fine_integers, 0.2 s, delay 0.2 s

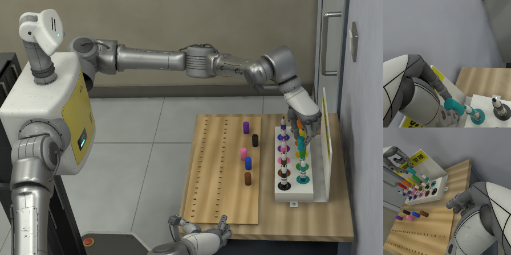R 521 -347 176, -27 91 -32, 93 16 -34, 104, tips 9 -10 133, 25 112 135, 6 113 135, -11 113 131. L 787 -47 190, -1 -1 -100, -70 72 0, 7, tips 16 -33 135, 17 -67 136, 7 -47 78, -10 -44 69. Base. Camera 708 -1314 1269, -14 77 -63, 99 10 -10
52141,-34654,17630,-14253,-13208,-6119,10370,875,-1002,13306,2486,11229,13491,649,11270,13533,-1136,11312,13133,78661,-4705,19023,11795,-29022,89,744,1566,-3327,13461,1652,-6690,13553,657,-4692,7754,-1042,-4425,6850,0,0,0

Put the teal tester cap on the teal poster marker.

52137,-34601,17656,-14260,-13207,-6126,10370,876,-993,13309,2491,11221,13493,654,11266,13535,-1140,11305,13136,79484,-6273,17340,11890,-29114,237,355,1611,-3601,13422,1657,-6481,13493,642,-4656,7810,-1040,-4427,6842,-5,-5,0
